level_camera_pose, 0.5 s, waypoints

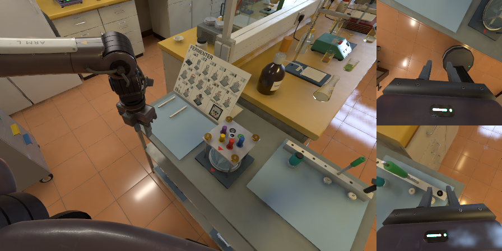R 700 620 232, 15 82 55, 96 0 -27, 35. L -156 478 364, 0 100 0, 88 0 -47, 37. Base. Camera 750, 0 78 63, 100 0 0
R675655308515582555596500473035 L461619341500600500588500453037 B500500500

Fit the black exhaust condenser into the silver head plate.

R675666308515582555596500473035
